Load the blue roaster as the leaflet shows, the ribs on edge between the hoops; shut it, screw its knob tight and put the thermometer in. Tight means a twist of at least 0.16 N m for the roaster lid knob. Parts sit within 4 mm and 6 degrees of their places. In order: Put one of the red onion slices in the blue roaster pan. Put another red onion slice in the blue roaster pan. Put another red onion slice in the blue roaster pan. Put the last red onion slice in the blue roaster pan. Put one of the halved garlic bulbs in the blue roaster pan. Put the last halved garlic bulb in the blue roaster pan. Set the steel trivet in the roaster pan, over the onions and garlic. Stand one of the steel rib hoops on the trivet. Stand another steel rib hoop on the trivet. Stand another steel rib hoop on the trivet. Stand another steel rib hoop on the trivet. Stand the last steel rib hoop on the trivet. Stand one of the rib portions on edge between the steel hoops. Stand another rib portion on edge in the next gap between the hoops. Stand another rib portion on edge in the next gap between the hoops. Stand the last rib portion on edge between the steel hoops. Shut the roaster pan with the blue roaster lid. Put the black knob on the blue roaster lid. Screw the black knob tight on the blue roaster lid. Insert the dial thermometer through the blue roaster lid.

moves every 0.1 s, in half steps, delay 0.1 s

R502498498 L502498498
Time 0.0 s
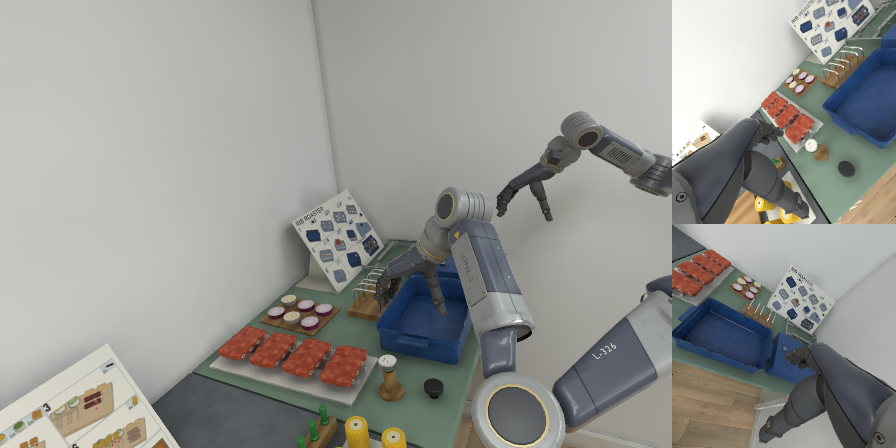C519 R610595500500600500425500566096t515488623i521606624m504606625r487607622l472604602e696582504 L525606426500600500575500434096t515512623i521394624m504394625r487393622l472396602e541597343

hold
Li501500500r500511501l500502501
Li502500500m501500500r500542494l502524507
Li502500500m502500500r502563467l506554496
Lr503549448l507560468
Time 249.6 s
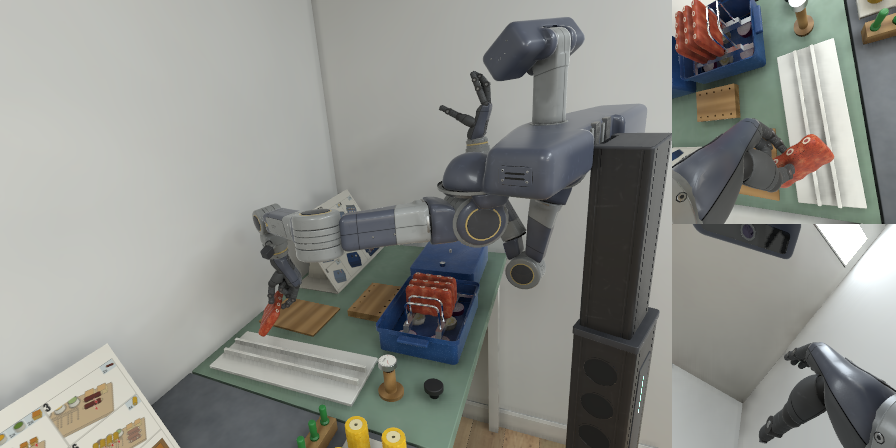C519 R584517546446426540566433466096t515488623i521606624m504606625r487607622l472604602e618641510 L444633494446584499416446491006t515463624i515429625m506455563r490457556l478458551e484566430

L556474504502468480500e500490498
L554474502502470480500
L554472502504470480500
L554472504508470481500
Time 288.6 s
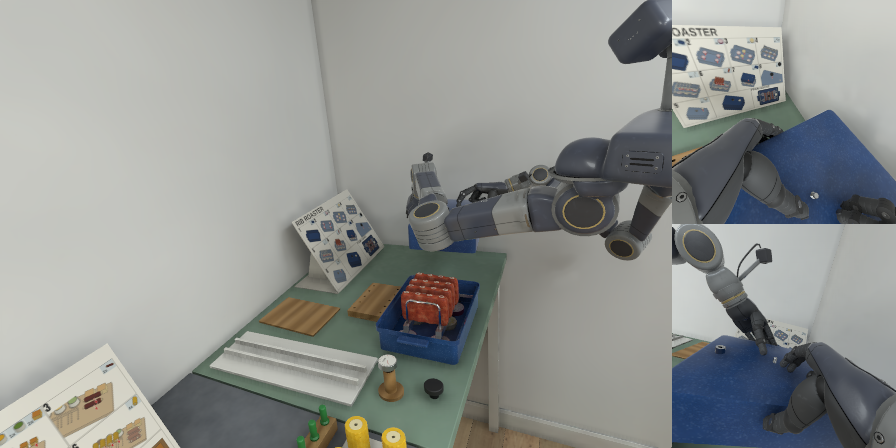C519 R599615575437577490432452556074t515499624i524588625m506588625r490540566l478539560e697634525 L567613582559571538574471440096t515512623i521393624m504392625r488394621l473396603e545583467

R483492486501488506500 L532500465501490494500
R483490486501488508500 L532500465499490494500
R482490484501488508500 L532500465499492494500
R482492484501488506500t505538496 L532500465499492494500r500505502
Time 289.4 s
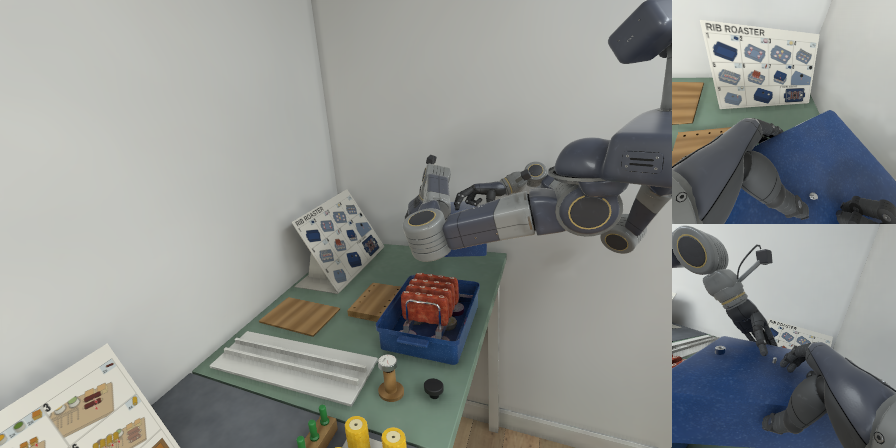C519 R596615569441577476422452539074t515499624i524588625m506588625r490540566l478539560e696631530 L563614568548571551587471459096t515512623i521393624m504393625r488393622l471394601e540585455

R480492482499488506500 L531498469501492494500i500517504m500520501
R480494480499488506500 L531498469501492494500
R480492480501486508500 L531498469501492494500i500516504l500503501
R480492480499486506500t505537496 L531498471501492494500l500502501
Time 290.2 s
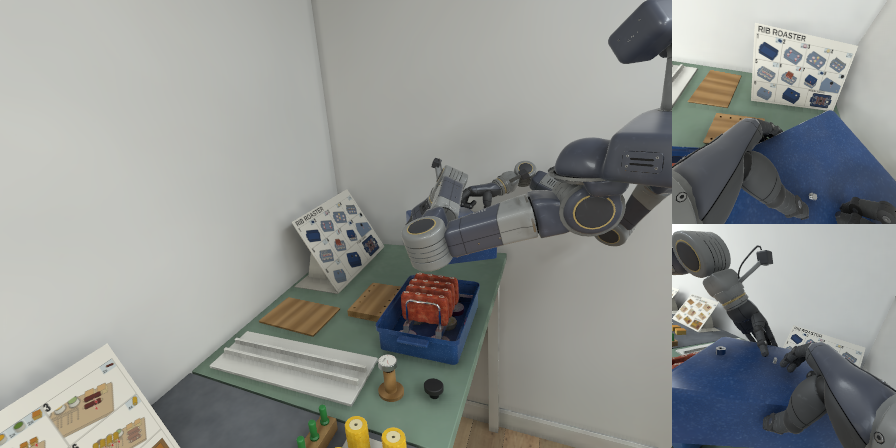C519 R593615562448577462415452520074t515500624i524588625m506588625r490540566l478539560e693626535 L561614554534571561594471481096t515512623i521393624m504393625r487393622l472396603e538586447

R478492476499486506500t505537496 L533500471503492494500l501501500e499498494
R476492475499486506500 L533500473503492494500m501522502e500504496
R477492473499486506500 L531498475503492494500m501522501r500504501
R477494471497486506500 L531498477503492494500l499499499
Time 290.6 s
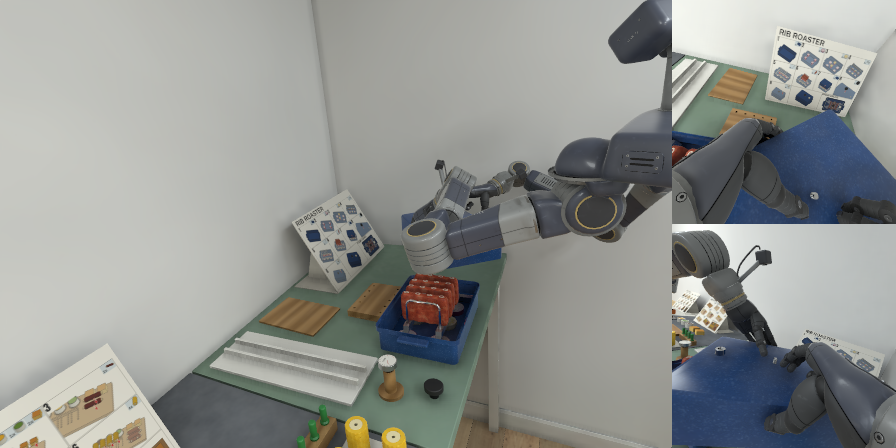C519 R591615559452577457413452510074t512500624i524588625m506588625r490540566l478539560e690624538 L560614547527571565595471492096t515512623i521393624m504393625r487394622l473398603e538586443

R475494471497486506500t508536496 L531498477503492494500
R475492471499486506500 L531500477502492496500l499498499
R475492471499486506500 L533500477502492496500l499497498
R475494469497486506500t508536496 L530500479503492494500r501503501l499497498
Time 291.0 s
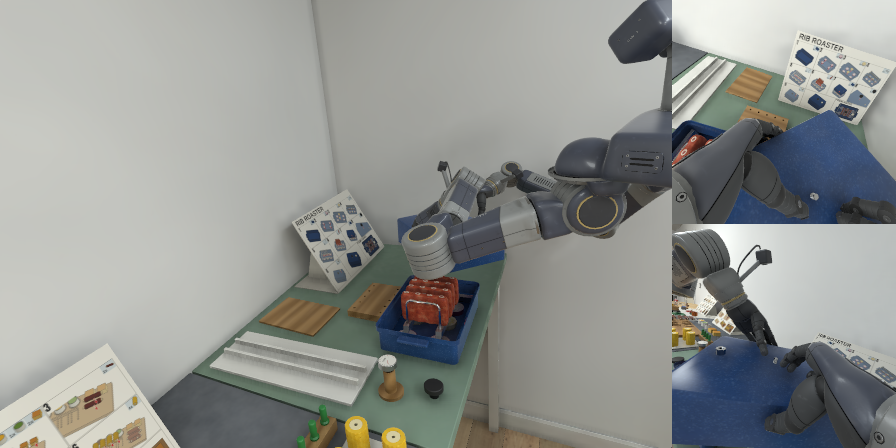C519 R588615556458577452412452499074t513500624i524588625m506588625r490540566l478539560e686621540 L559614541519571567596471503096t515512623i521393624m504393625r487394622l472397603e538587441

R475494469497486506500 L530498479503492494500e501502506
R475492469497486506500t508536496 L530500479503492494500l499498499e501502506
R475492467497486506500 L530500481503492494500r500503501e501506506
R475494467497486506500 L528498481503490494500e503506510
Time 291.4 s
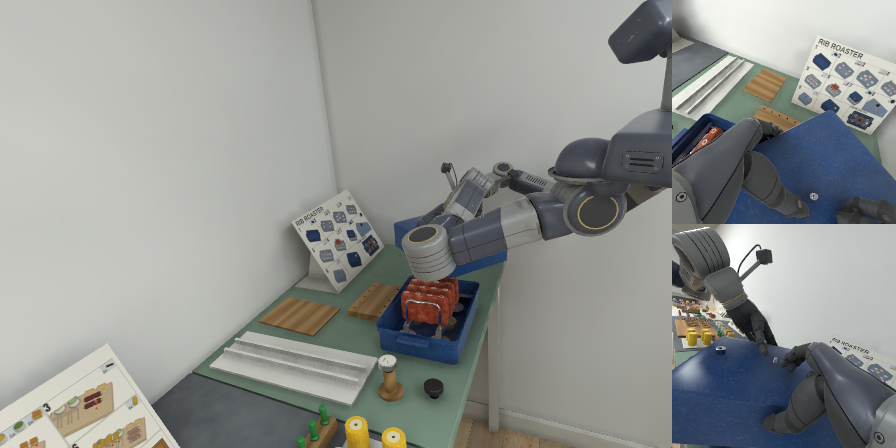C519 R586615552464577447413452489074t515499624i524588625m506588625r490540566l478539560e682618542 L559614534512571569595471514096t515512623i521393624m504393625r488394622l472395602e538587439

R475494467497486506500 L528498481505492494500r500503501e505504511
R475492467497486506500 L528500483504492496500
R477492469497488506500t505536496 L528500487504494496500l500501501
R479492472497490506500 L527498491503496494500l500502501
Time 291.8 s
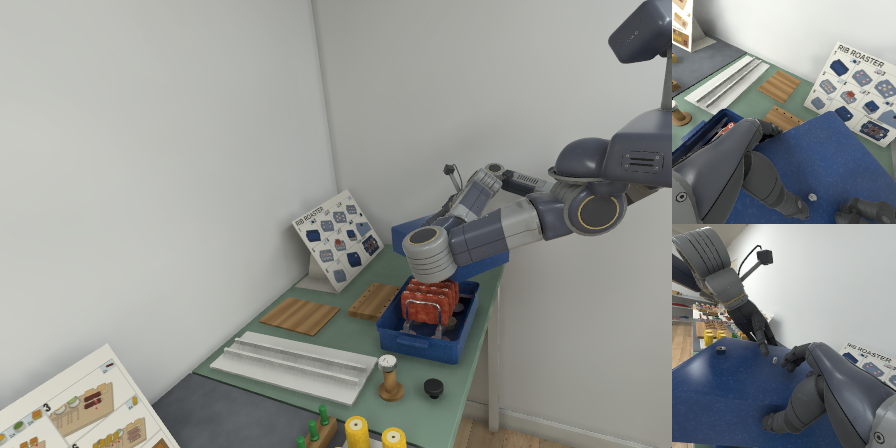C519 R583615549470577443415452479074t516499624i524588625m506588625r490540566l478539560e678614543 L558614528503571570592471525096t515513622i521393624m504393625r487393622l471393601e538587439

R481492474497494506500 L526498497503498494500
R484494476495496506500t504536497 L528498503504502496500m501523502l500502501
R488492479 L527498507l500502501
hold
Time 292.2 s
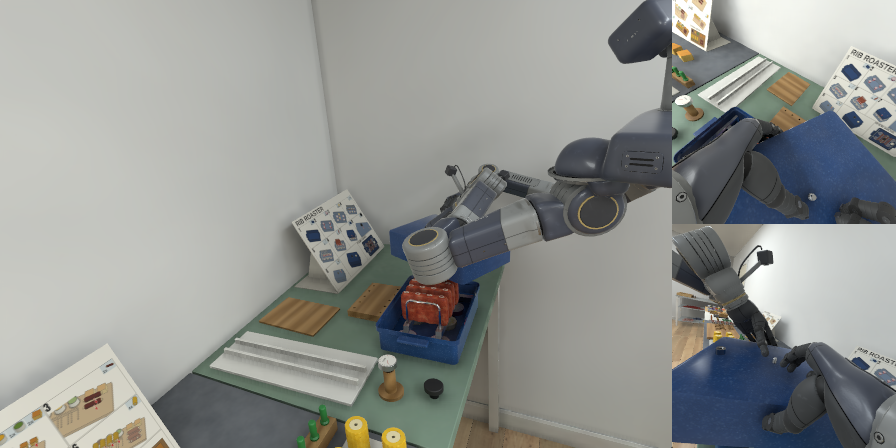C519 R582615547473576441416451475074t515499624i524588625m506588625r490540566l478539560e675613543 L558614525499571570591471530096t515513622i521393624m504392625r487393622l472395602e538588439

Lm501524501
R490494483498500504500t504537497
hold
hold
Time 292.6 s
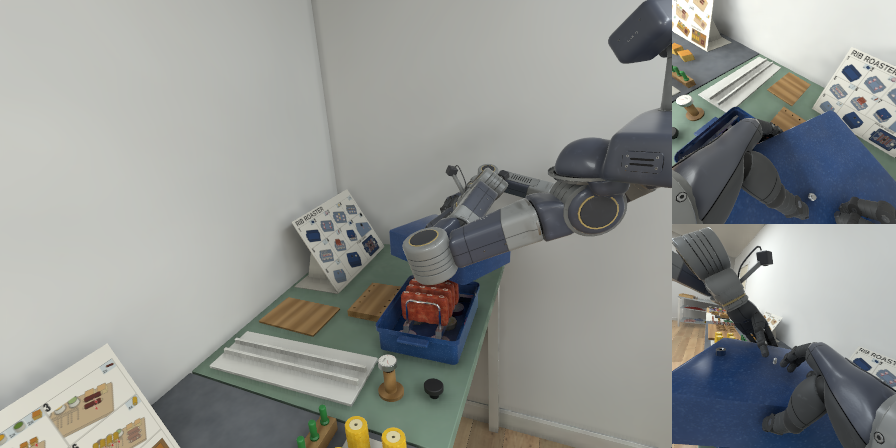C519 R582615547474576441416452474075t515498624i524588625m506588625r490540566l478539560e675613543 L558614525499571570591471530096t515513622i521393624m504393625r487393622l472396602e538588439

Rt505537496
Rt505538496 Lm501525501
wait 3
Lr501504500l500502501
hold
Lm501526501l501503501 B501498504
Ll501503502 B503494515
Lr500504501l501503502 B505488529
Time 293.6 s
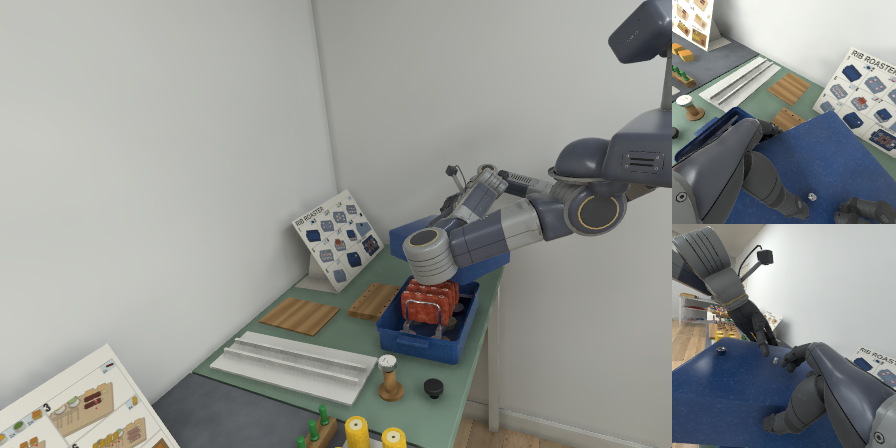C519 R581615546474577441417452473075t514499624i524588625m506588625r490540566l478539560e674613545 L558614524499571570591471531096t515513622i521393624m504393625r488393621l473399603e539588437

Lr500504502l500504502 B508482542
R491492485t506538496 Lr500503502 B511477554
Lm501526500 B513474562
Ll500502501 B513472568
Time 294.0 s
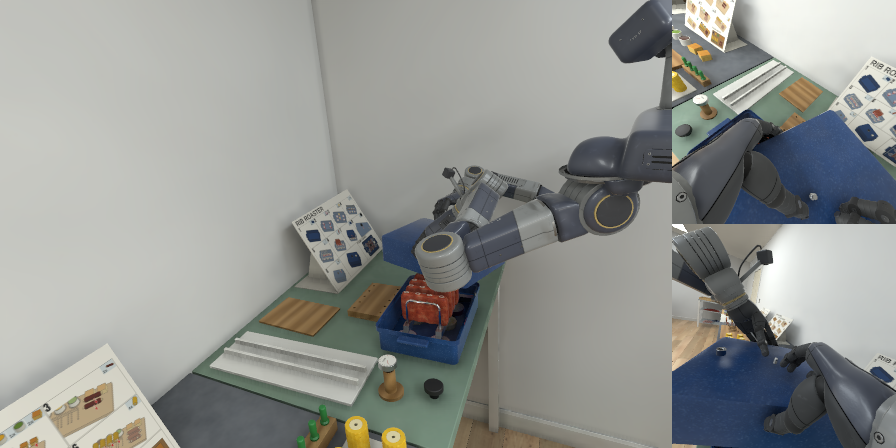C519 R572615541483577438421452462074t513499624i524588625m506588625r490540566l478539560e663613554 L552614516489571569585471544096t515512623i521393624m504393625r488393622l473401605e547588427

B514471570
Rt507538496 B514472570
B514473566
B512476559
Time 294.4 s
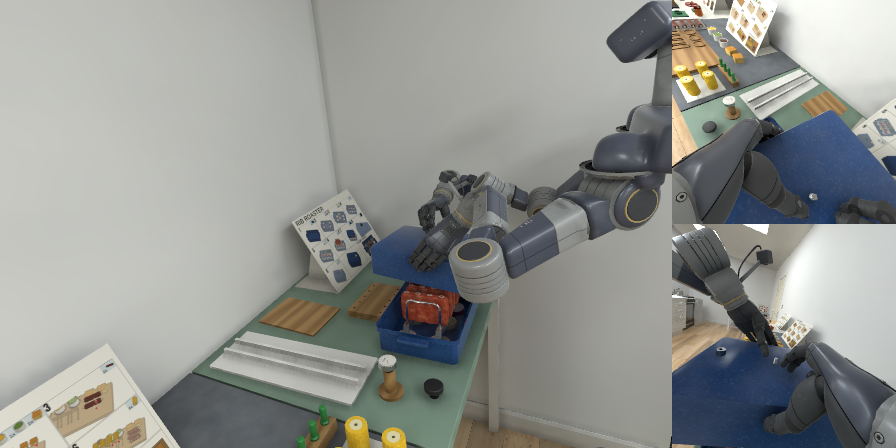C519 R560615532497577436431452446074t513499624i524588625m506588625r490540566l478539560e647612563 L547614502474571565574471561096t515512623i521394624m504393625r488394622l473401605e560588413

B509480549
Lr500503500l501503501 B507485537
B505490523
Lr499502500 B502496509
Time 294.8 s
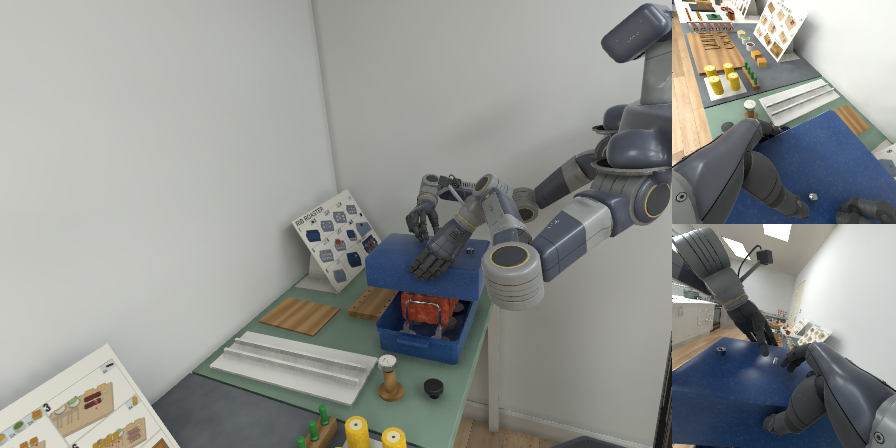C519 R554615524506577436439452437074t514499624i524588625m506588625r490540566l478539560e637612567 L545614493465571561565471571096t515512623i521394624m504394625r488394622l473402605e569588408

Rt507539496 Ll500502501
hold
Lr500502501
Rt506539495 Ll500503501
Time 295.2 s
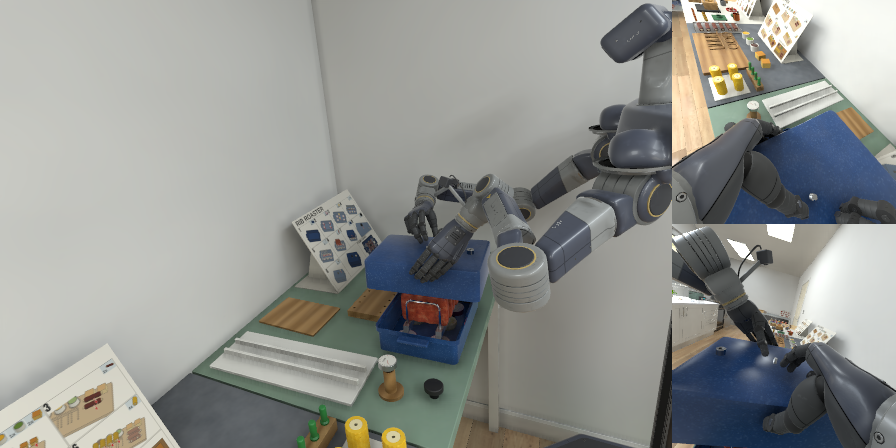C519 R554615523506577436440452436075t514499624i524588625m506588625r490540566l478539560e637613567 L544614492465571561564471571096t515512623i521394624m504394625r487394621l473401605e569588408

R500492482494502503500
R500492480
hold
Lm501526501l500503502
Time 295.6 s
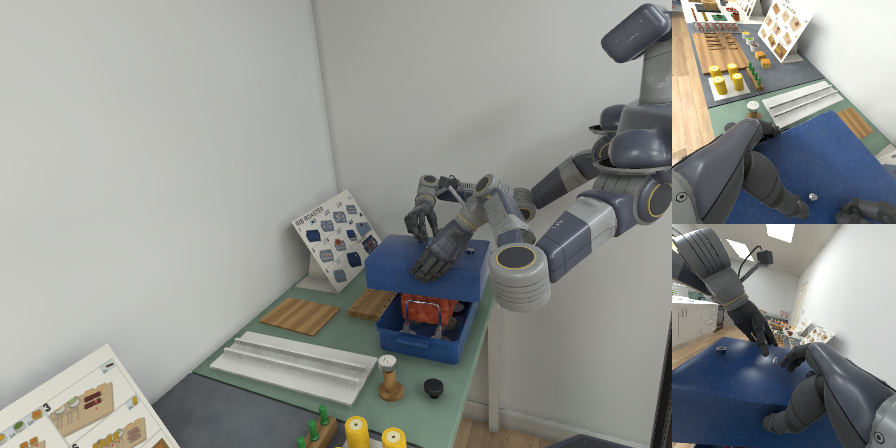C519 R554615524506577436440452437074t515500624i524588625m506588625r490540566l478539560e637613567 L544614492465571560564471571096t515512623i521394624m504393625r487393622l473401605e569588408

Ll500504502
Lr500502501
Rt506537496
hold
Lr500501500
Rt507537496 Ll501503501
Li499515504
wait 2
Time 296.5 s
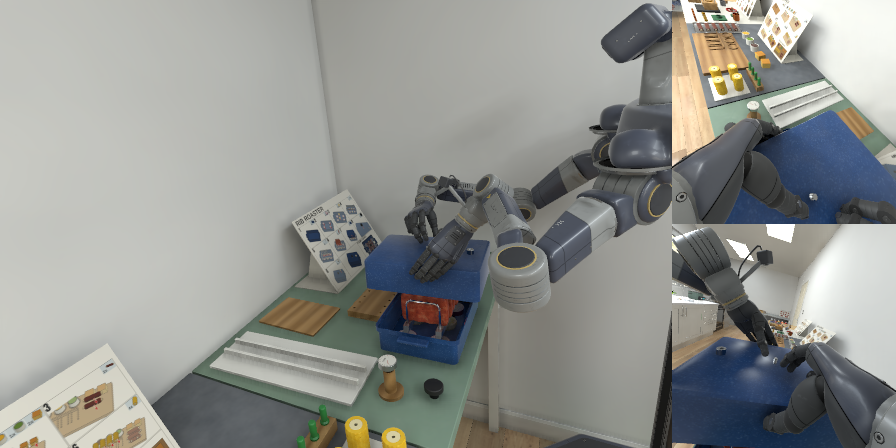C519 R554615523506577436440452437074t515500624i524588625m506588625r490540566l478539560e637613567 L544614492465571561564471571096t515512623i521394624m504394625r487393622l474402605e569588408

Rt506537496
hold
Li500515504
Ll500503502
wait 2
Ll500503500
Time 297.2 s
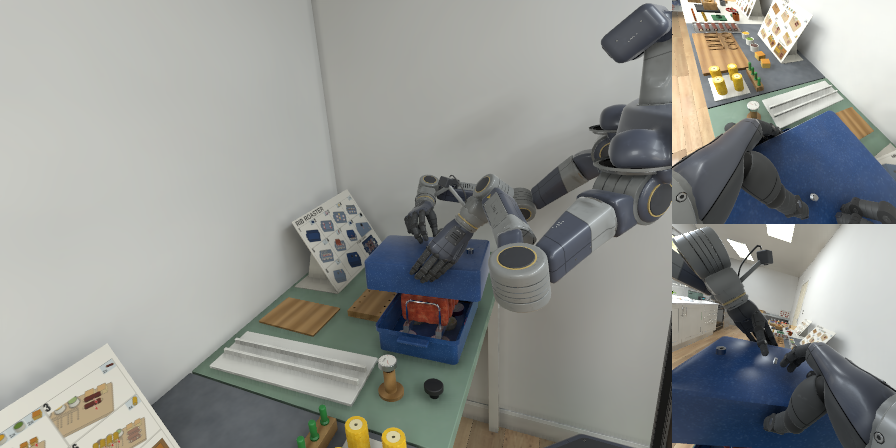C519 R554615524506577436440452436074t513499624i524588625m506588625r490540566l478539560e637613567 L544614492465572561565471571096t515512623i521394624m504394625r487394622l473401605e569588407

Lr500499500
hold
Rt508537496 Lm501524500l499501500
Li501514503l499500499
Lm502523500l499499499
hold
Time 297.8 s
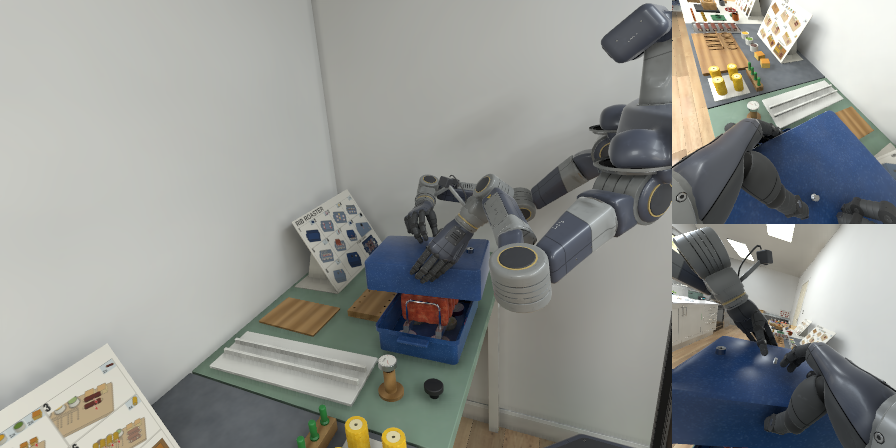C519 R554615524506577436440452436074t513499624i524588625m506588625r490540566l478539560e637613567 L544614492465572561565471571096t515512623i521395624m504395625r487393622l473401605e569588407

Rt509536496 Ll499498498
Lm501522501
Ll499497498
Li500514503
Lm501522501l498497498
Lm501522501l498496498
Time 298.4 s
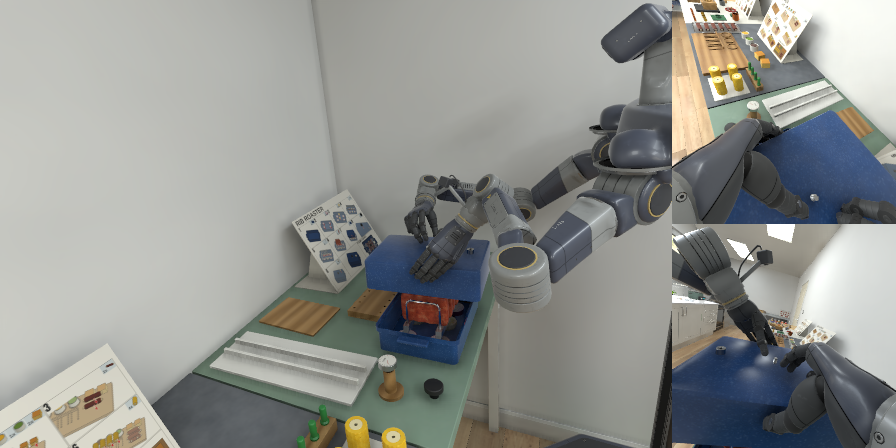C519 R554615524506577436440452436074t515499624i524588625m506588625r490540566l478539560e637613567 L544614492465572561565471571096t515512623i521395624m504394625r487393622l473398604e569588407

Ll498496497
Lm501522501l499496497
Rt506536496 Li499515504
Rt505536496
hold
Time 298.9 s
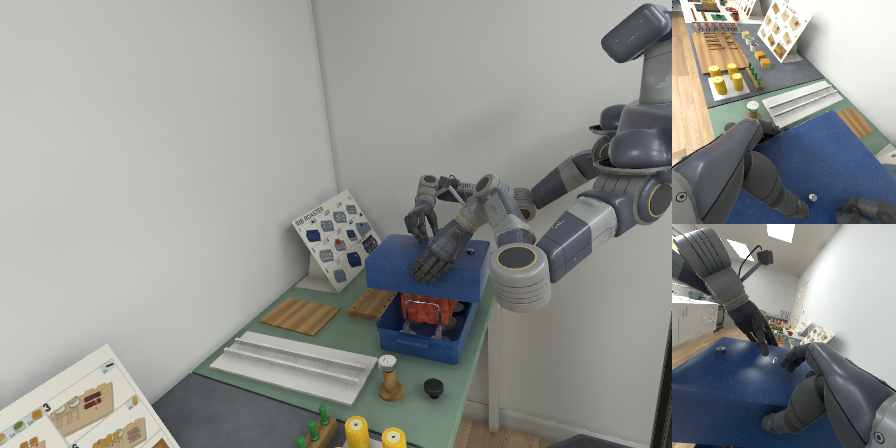C519 R554615523506577436440451436074t516499624i524588625m506588625r490540566l478539560e637613567 L544614492465571561565471571096t515513622i521394624m504393625r487393622l472394601e569588408

Lm501522501l498499499
hold
Lr500501500
Rt505536497 Lm501523501l499499499
hold
Li500515504l499499499
Ll499499499
Ll499499499
Ll499499499
hold
Rt507538496 Li501515504
Lr501501500
Ll500499499
hold
Lr500501500
Rt507538496 Ll499499499
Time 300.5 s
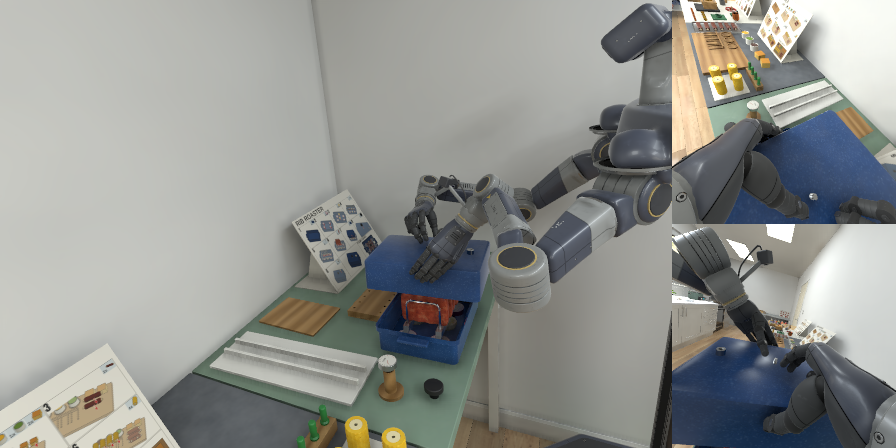C519 R554615523506577436440451437075t514498624i524588625m506588625r490540566l478539560e637613567 L544614492465571561565471571096t515513622i521393624m504393625r488393622l472396602e569588408

hold
Lr500501501
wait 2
R498496476496502502500t508539496 L514504522506508497500m502524501r499502500
R499500472496504500500 L512508517
R499508470494504499500 L510514515507508495500
R497514470494504499500 L510520515507510495500l498499499
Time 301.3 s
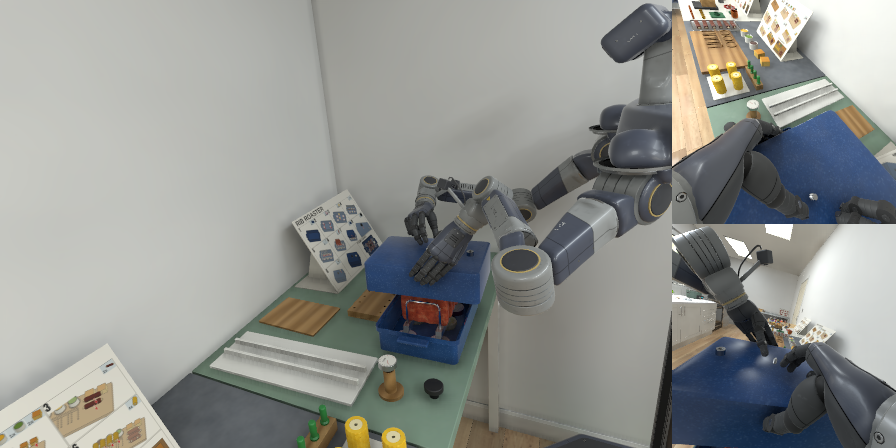C519 R554617522506577436438453437075t514498624i524588625m506588625r490540566l478539560e637614566 L544616491467572562565470570096t515513622i522394624m504393625r487394621l472396602e571589405

R499522474 L512530519r500501501l498499499
R500530478t507539495 L516536524l498499499
R500538480 L518542524m501523500l499499498e505522507
R498540480 L518544524i500515503
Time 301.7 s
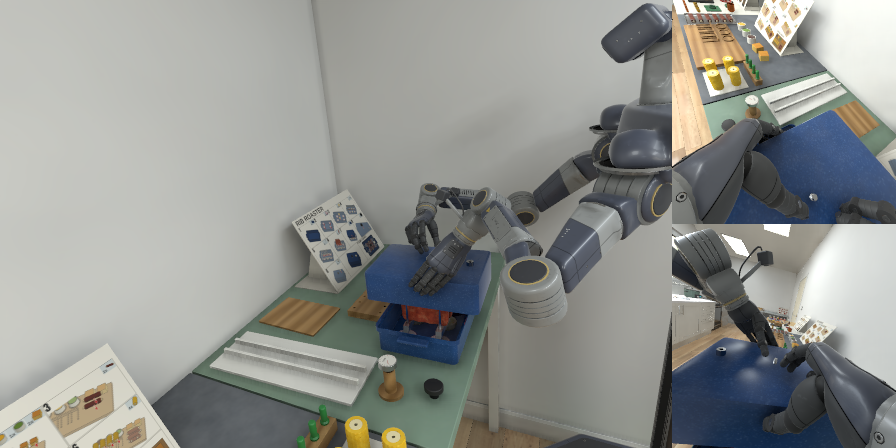C519 R553625522506577436437453438074t514499624i524588625m506588625r490540566l478539560e639616564 L543624490469572562566469569096t515513622i522394624m504394625r487393622l471396602e574593403

R498536478 L518542524l499498498e513540509
R500528478 L517534526i499515504l499498498e517548512
R500520478 L517524526l499498498e511536513
R500512478t506537496 L519518526
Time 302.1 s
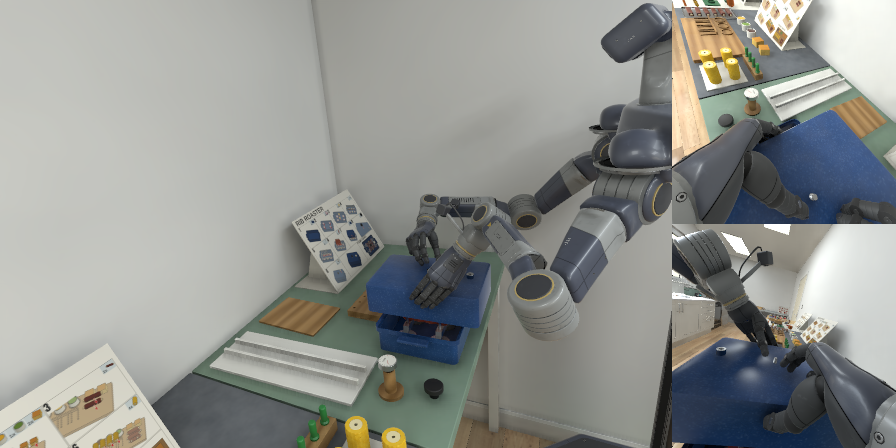C519 R553633522506577436437453438073t515500624i524588625m506588625r490540566l478539560e640618563 L543632490469572562565469569096t515513623i521394624m504394625r487393622l472395602e577600402

R500508478 L519514526m501523501l499499498
R498504480 L517510526r501501500l499498498e507524513
R498500480t506536496 L517506526e507524513
Ll499498498
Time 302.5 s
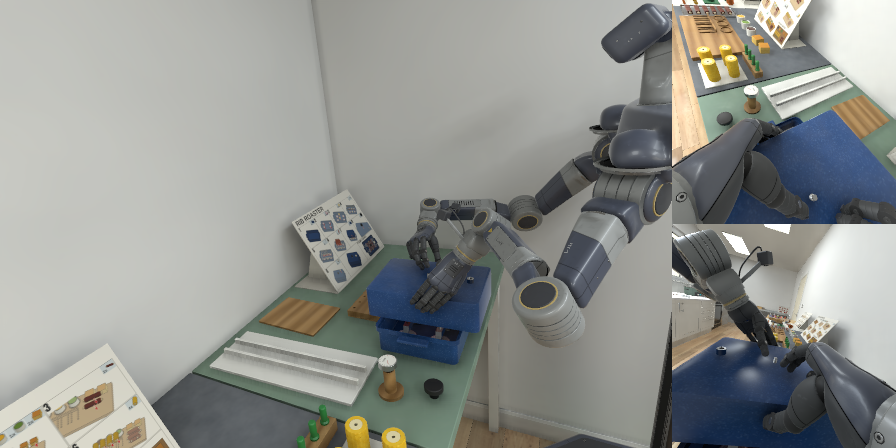C519 R554635522506577436437453438073t515500624i524588625m506588625r490540566l478539560e640618563 L543635490468572562566470569096t515513623i521394624m504394625r488393622l472395602e579603402

Ll499498498
Ll499498498
Ll499498498
Rt505535496 Ll499498498
Ll499498498
Rt504535497 Ll499498498
Rt504534497 Lm500523502l499498498
Ll498498498
Rt504532498i500502500m500502500 Ll498498498
R503498486t504523502i500511500m500511500 L514504520r499500500l498498498
R509498495t503513504i500517499m500518500 L509504509l499498498
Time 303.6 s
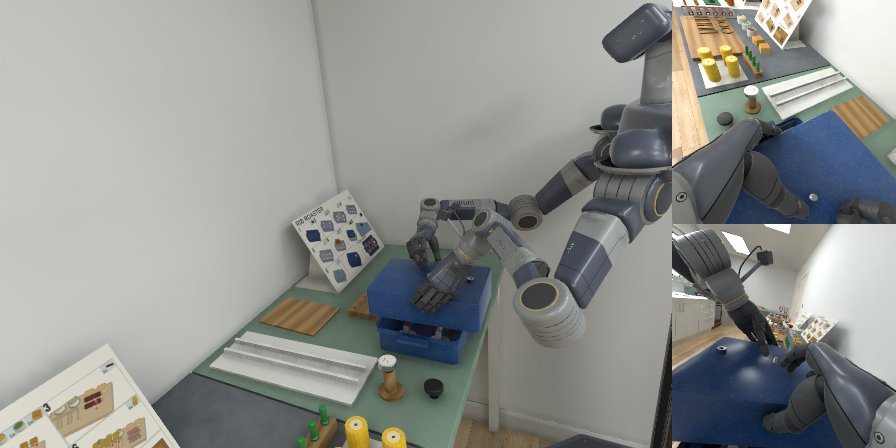C519 R553635522506577436437453438075t515500624i524590625m506590625r490540566l478539560e640618563 L543635490468572562566470569096t515513623i521394624m504394625r488393622l472394601e579604402

R512498505t503509504 L504504500l499498497
R515500512496502502500t503506502 L501502494m500519500l500499499
R515500514t501503501 L499500492i500506501m500513500r501500500l501500500
R513498513498500502500t500499500 L501496490502500500500i500502500m500506500
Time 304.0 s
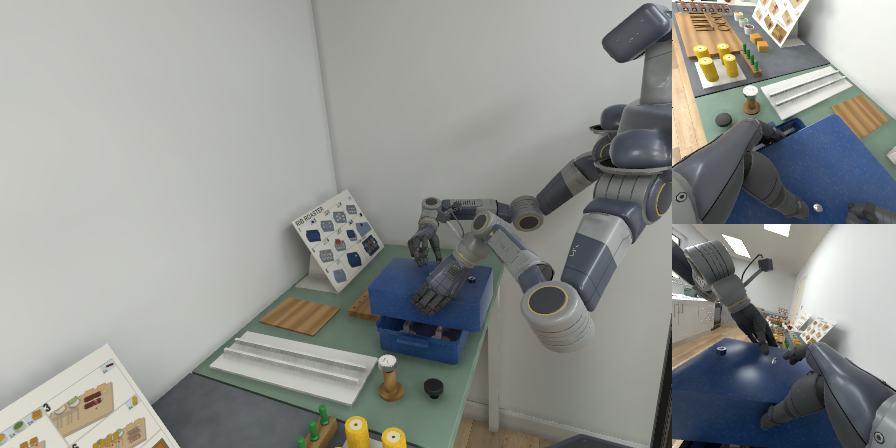C519 R555635524505576435437452439089t517502627i524606624m506606625r490540566l478539560e642620563 L542635488470571564567468567090t515512623i521407628m504408627r487393622l472396602e582604398

R509496511498498504500t499495499 L503494492i500495499m500501500e501492494
R503494506498496504500t498488497 L503492494500496502500i500488497m500496499
R502490504t498488497 L502488496i500489497m500489499
R502484502500498502500 L502484498500498502500i500492498m500486499
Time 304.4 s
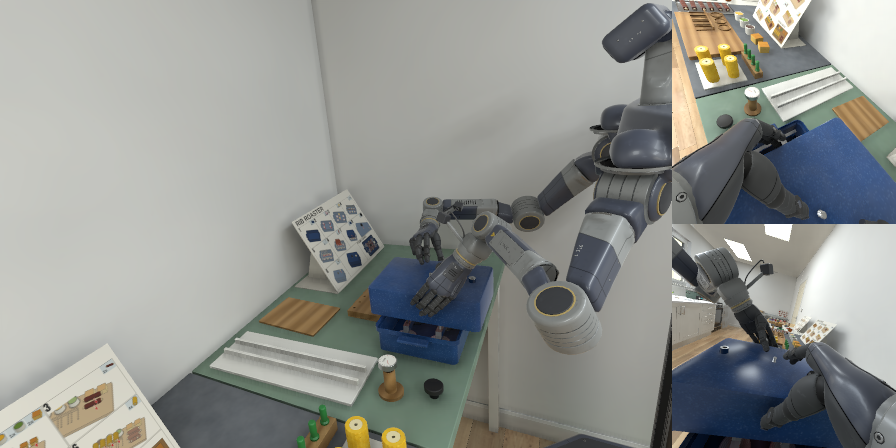C519 R556634526505575434440450438096t516494625i524606624m506606625r490540566l478539560e641619564 L542634487468570564566468568094t515513622i521399626m504408627r488393622l472395602e582603397

R502468502500498502500t499495499 L502468498500498502500m500488499
R502450500 L502448498
R504440500 L504440500e477474510
R504438500 L504440502e475468509
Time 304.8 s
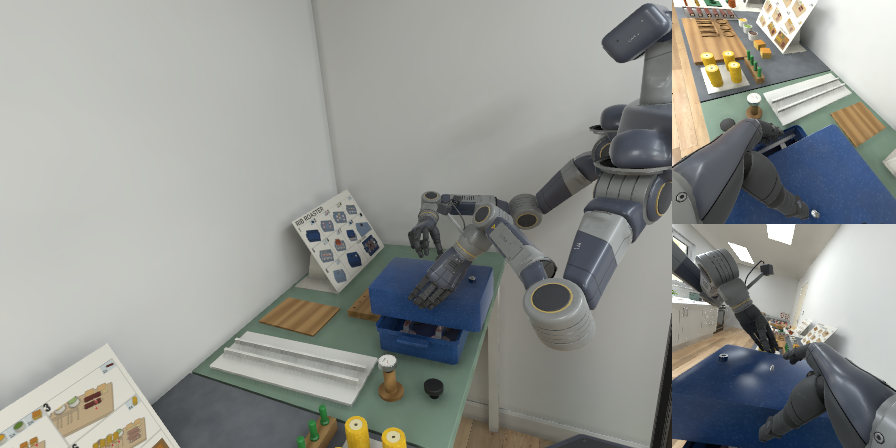C519 R556626526505575434441449438096t515488623i524606624m506606625r490540566l478539560e640617565 L542626486467570563565469569096t515512623i521394624m504395625r488393622l472395602e579599399

R506456499500504500500 L500456500500504500500m500499500
R512482497502508500500 L494482499500508500500
R519498496504514502500 L488496501500516500500
R523500494504522502500e546536503 L484498500498524498500
